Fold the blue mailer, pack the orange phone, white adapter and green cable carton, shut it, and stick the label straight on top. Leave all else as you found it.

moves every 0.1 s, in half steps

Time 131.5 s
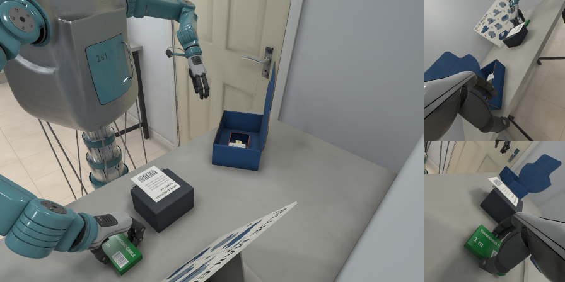C536 R451634331500600500567500574048t515514624i521577625m504578625e377562339 L490608480512599493460511591051t515486624i521420626m504419625e468552577

R502404502500508500500
R513386519500516500500
R527398542500522500500
R546434569500524500500
R563468589500524500500e516504499
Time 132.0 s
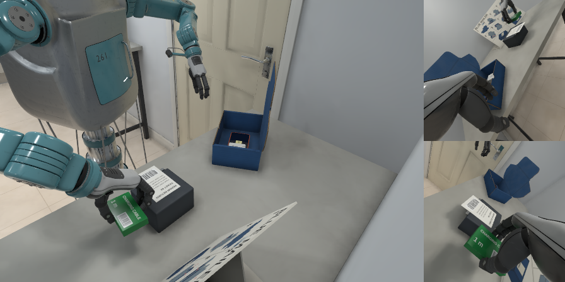C536 R458611342500600499579501562048t515514624i521577625m503578625e372549336 L490608480512599493460511591051t515486624i521420626m504419625e468552577

R571490600502524500500
R573496603502524498500
R570500604502526498500
R570500604500526498500
R571500602500526500500
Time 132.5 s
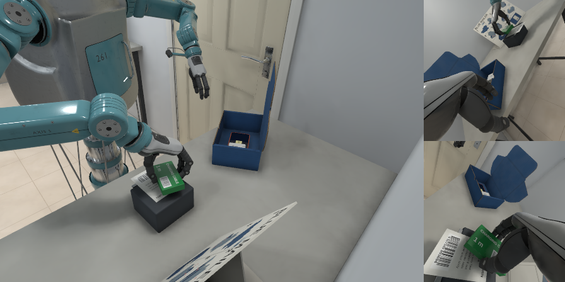C536 R476611369500600500590500543048t515514624i521577625m503578625e384560338 L490608480512599494460511591051t515486624i521420626m504419625e468552577

R571500602500526500500
R573498603500526498500
R573498603500526498500
R571500602500524498500
R571500602500524500500
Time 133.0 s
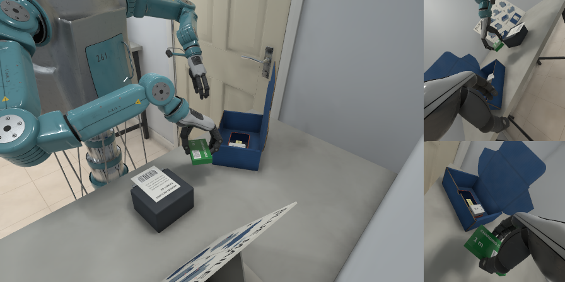C536 R495611396500600500598500521048t515514624i521577625m503578625e408575350 L490608480512599494460511591051t515486624i521420626m504419625e468552577

R571498602500526500500t501528494i500482496m501490498
R571498602500526498500
R571500602500524498500e587510591
R569502602500524500500e584498597
R571500602498524500500
